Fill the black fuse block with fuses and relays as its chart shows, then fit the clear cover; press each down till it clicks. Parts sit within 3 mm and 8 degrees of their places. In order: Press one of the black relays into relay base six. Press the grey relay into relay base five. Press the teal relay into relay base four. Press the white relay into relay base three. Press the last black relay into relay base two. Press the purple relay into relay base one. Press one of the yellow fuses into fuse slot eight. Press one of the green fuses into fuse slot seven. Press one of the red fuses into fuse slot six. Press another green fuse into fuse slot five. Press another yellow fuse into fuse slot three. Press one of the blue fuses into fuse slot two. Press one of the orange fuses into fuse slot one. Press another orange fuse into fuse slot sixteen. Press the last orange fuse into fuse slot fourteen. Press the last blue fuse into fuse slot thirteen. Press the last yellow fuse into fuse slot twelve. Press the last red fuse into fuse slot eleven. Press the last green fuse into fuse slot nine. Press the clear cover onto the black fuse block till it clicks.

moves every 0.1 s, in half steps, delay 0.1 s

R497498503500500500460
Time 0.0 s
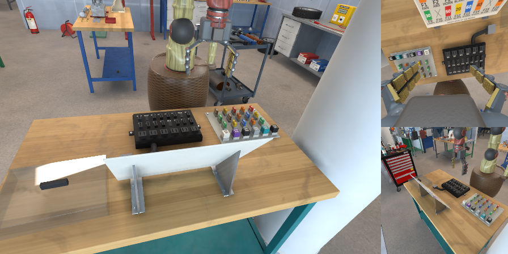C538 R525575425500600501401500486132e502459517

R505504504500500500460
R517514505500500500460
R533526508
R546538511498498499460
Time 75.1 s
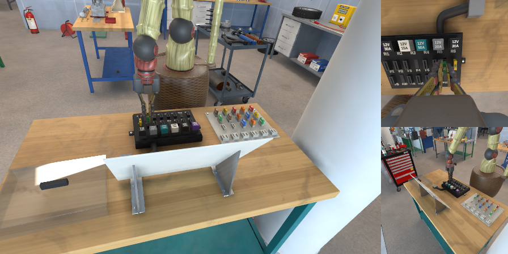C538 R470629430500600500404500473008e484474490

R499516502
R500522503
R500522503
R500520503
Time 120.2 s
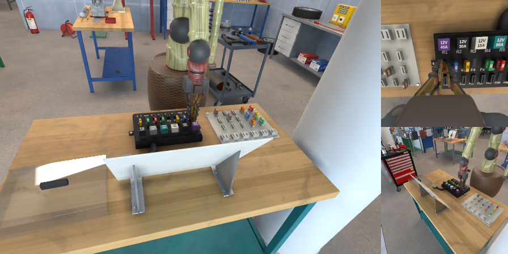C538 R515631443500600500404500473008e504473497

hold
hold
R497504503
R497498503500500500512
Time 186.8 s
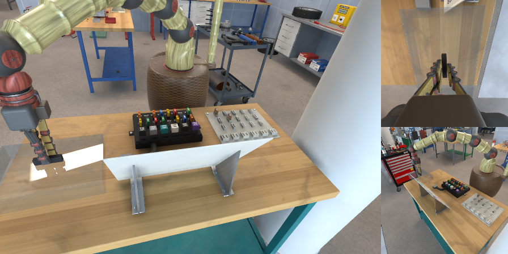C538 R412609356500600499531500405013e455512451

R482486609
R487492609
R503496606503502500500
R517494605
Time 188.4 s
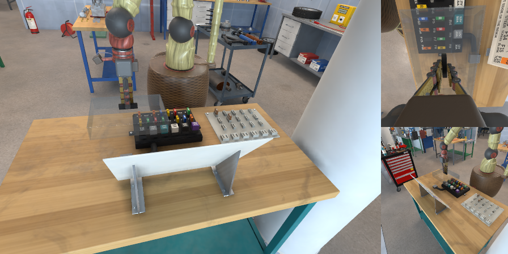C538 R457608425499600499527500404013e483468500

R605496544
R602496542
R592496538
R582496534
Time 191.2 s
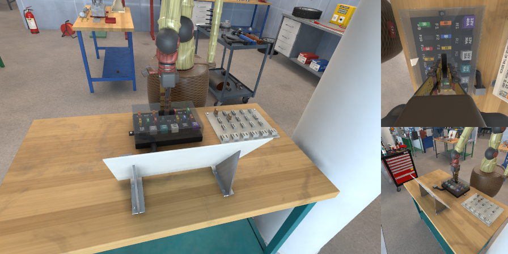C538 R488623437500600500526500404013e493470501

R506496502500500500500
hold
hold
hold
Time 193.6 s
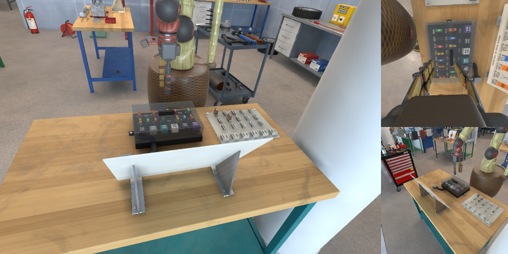C538 R487599445500600500527500404059e495461525

hold
hold
hold
hold
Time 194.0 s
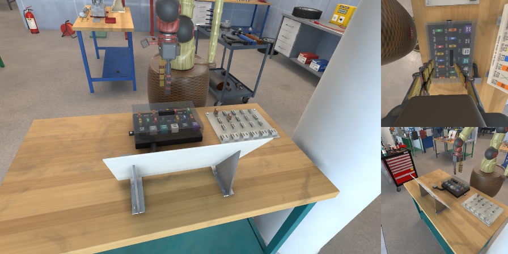C538 R487599445500600500527500404059e495461525

hold
hold
hold
hold
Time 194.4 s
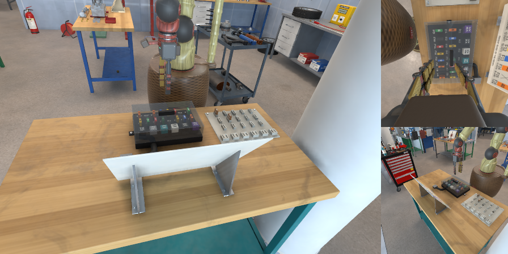C538 R487599445500600500527500404059e495461525

done
